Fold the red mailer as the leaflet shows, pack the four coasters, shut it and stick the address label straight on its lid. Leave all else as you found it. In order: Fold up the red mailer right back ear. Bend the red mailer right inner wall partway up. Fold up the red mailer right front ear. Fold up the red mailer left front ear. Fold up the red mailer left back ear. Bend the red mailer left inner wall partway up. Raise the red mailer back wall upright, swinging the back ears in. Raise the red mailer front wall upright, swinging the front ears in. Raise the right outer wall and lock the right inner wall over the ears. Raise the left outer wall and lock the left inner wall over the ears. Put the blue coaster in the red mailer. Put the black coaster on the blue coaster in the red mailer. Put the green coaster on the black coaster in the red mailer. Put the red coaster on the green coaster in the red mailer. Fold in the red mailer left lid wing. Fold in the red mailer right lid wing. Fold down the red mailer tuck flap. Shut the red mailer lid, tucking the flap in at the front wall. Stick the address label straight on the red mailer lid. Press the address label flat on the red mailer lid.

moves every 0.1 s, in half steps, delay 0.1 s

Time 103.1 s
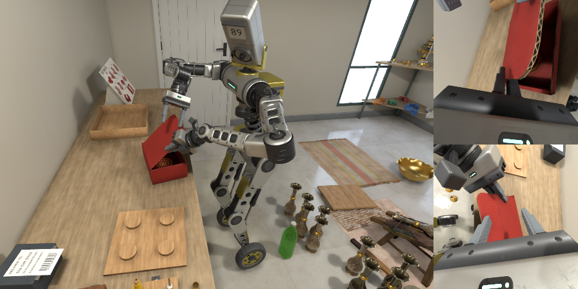C530 R457614483483580443416457466066e443581582 L454636469422555530562574525005e551590408

R509514505500496500500
R517528509500494500500
R519540511
R515548509502498499500
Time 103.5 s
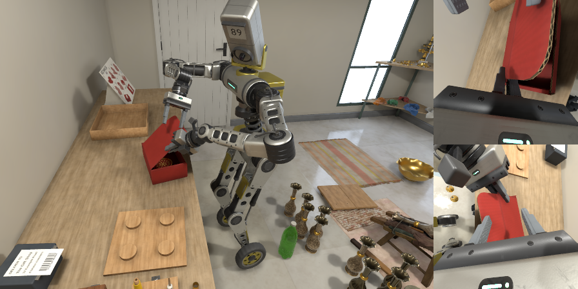C530 R459616484484580442417457464065e443582583 L454637469422555530562574525005e551590408

R507554505
R498556501e499524506
R488554497e501524502
R478552492e502526499
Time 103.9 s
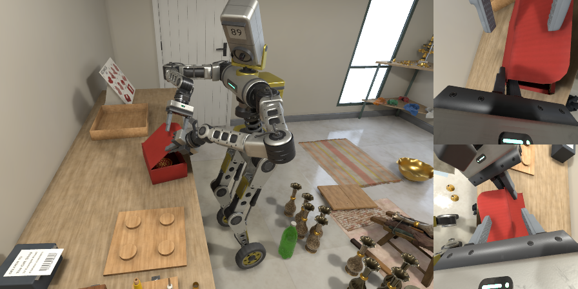C530 R460626484485579441417457464065e443587584 L454637469422555530562574525005e551590408

R469546489e502520496
R464540487 L500496500501500502500
R473536491 L504502502499500506500
R485534494 L511510507497502512500
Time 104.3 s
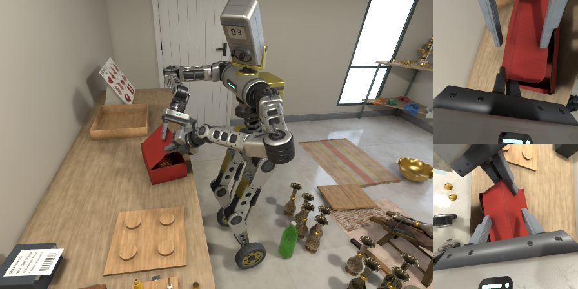C530 R455635482485580442417458463066e443592584 L453637468422555529562574525005e551591408

R493524498 L513512510496502511500
R496518498 L510510510498502507500e514524502
R497514500 L509508508498502507500e517532505
R497514500 L509508511498502507500e515534506
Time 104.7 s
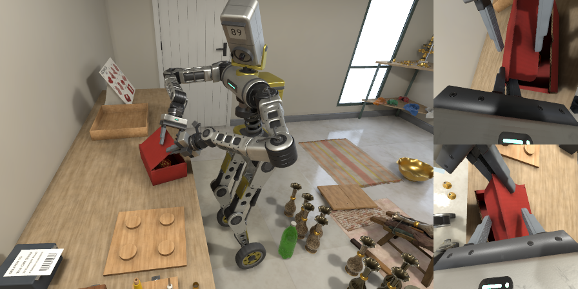C530 R454640482486580442417458463066e443594583 L455639469418550527556580522005e554595408

R497514500 L506508518499504508500e516546510
R498514501 L506508518501504507500e522558515
R499512498 L508508507498502507500e533562520
R500514500 L508510507496502508500e537572527
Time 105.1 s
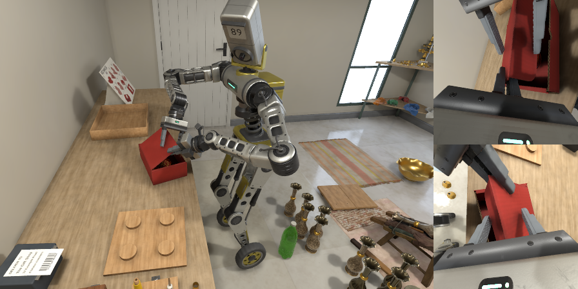C530 R454643482485580442417458463066e443596584 L455640470415545527550584520005e558605410

R500518500 L508512507496502511500e544582539
R501520502 L510516503496500511500e547582547
R501520502 L508516501496500511500e544570549
R501522502 L507516499496500511500e539554543
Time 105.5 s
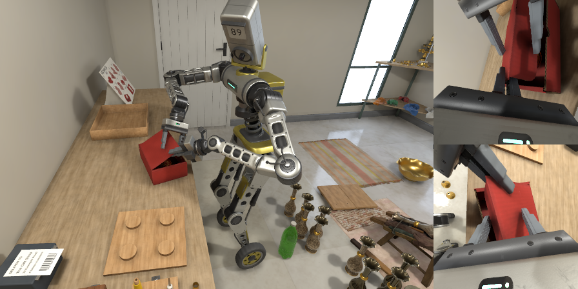C530 R455646482485580442417457463067e444598584 L457642471411539525543589517005e566621418

R501518502 L506510498e523528525
R498512501
L503502498
hold
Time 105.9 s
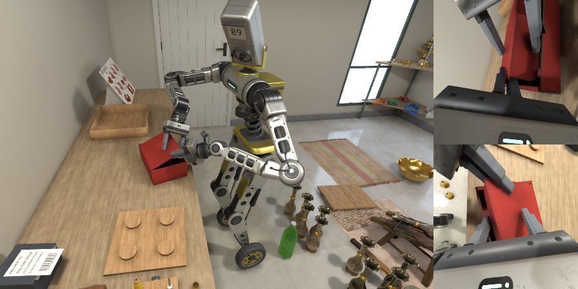C530 R455647482484579441418457463067e444599584 L458644471409534524538591515005e572629424

R498508504503500500500
R505504516504496512500
R512500528505494519500 L503502498502500499510
R510500523504496512500 L503502498502498499509
R503504513
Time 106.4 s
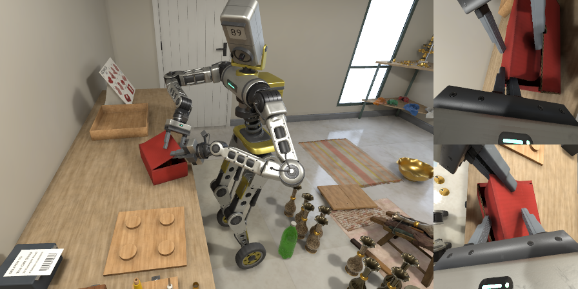C530 R457647485480578441422450461065e444599585 L458644470409534525538591515015e572628424

hold
hold
L498498501
R500500500500500500500 L500500500
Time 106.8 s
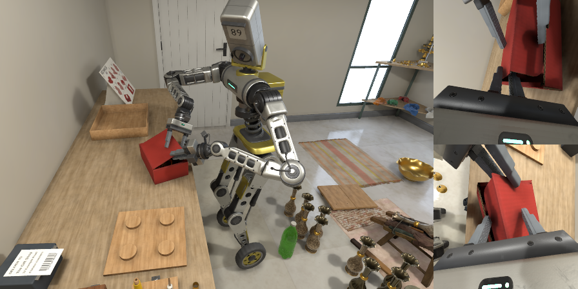C530 R457647486479578442423450460066e444598586 L458645470409535524539591516014e572629424

hold
hold
hold
hold
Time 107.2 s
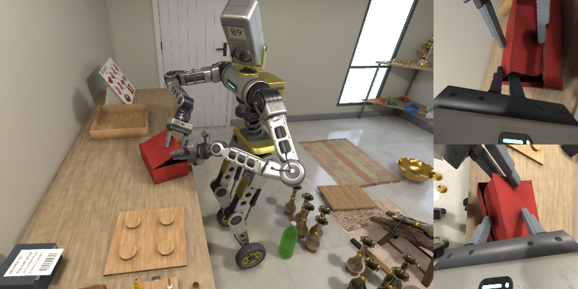C530 R457647486479578442423450460066e444598586 L458645470409535524539591516014e572629424

R498504501 L519496479e526480494
R500508503503500500518 L540494458502500496500e552452485
R509514508506500495500 L550496437509502483500e547404463
R518520514507500489514 L544496430515498468500e525370447
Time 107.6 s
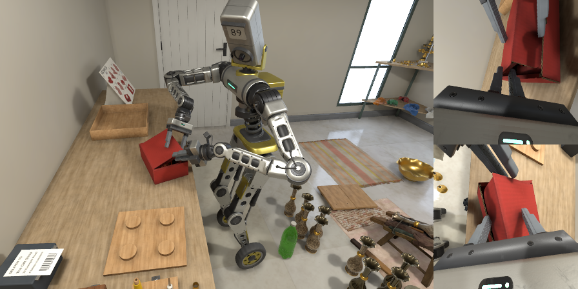C530 R457647486479579442423450460078e444598585 L463644466410536524540590516014e578624423

R523524513509500485500 L520486438510488461500e494398457
R524526514512500480500 L500476452502476460500e469454474
R519524511511500478500 L494470454496470460500e458490482
R513522507511500478500 L496468450495470461503e453512489
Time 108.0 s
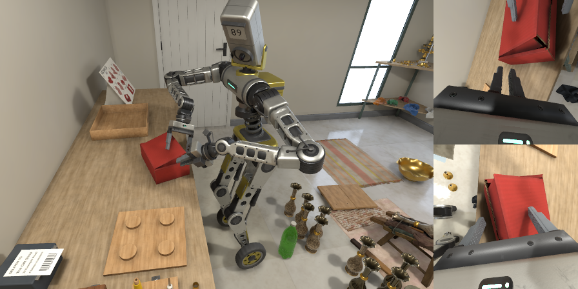C530 R461651489487584447419460457092e444599585 L468641453420556520560576526014e578604414

R508520504509500483500 L506460437494472467500e464500490
R506518501507500487500 L517454425493472472504e477478490
R503510500504500492500 L520458435492480483500e500458490
R503504500 L518470452493488495500e521438494
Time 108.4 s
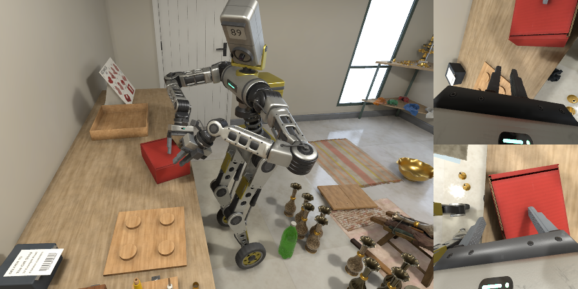C530 R463655490498588453415474455092e444600585 L469632439435576501570560538021e571602411

R503504500502500499500 L516478462494494499500e529396495
L514478466496496501500e527356504
R503498500 L516476462494494502505e522358518
R500464500 L524464443491492502500
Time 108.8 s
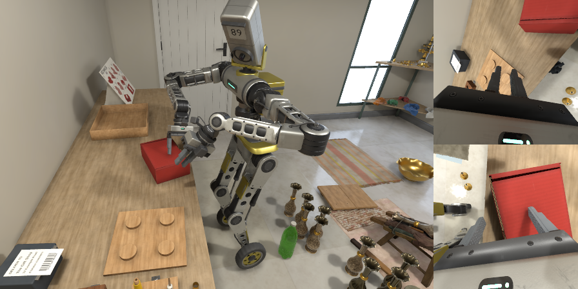C530 R463655490499588453414475455092e444600585 L472626430437577494569560540021e576580411

R494428502502498499488 L536452423488490504504
R477416513506492501500 L541444414488488507500
R462424523507486502474 L538448419489488506500
R447434529508482501500 L523468449494492502500
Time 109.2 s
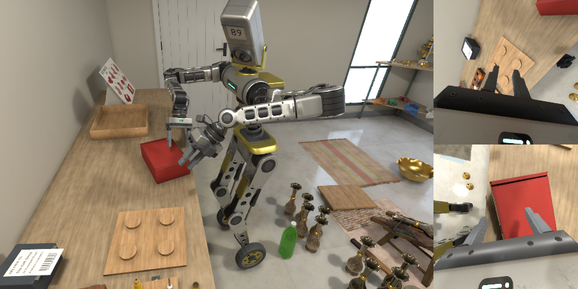C530 R462643491500589455416476452080e443594586 L479617415435574483564566540030e585557420

R440442534508480501484
R436446535510480503500
R435446537510478503484
R437446537510478503500 L500500500
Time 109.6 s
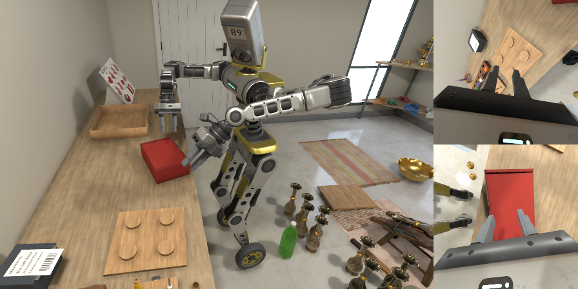C530 R449630498505592461424479439048e443586591 L482612408435573479562567541030e588553423

R437446537510478503484
R436446538511478501500
R437446537511478501484
R437446537510478503500
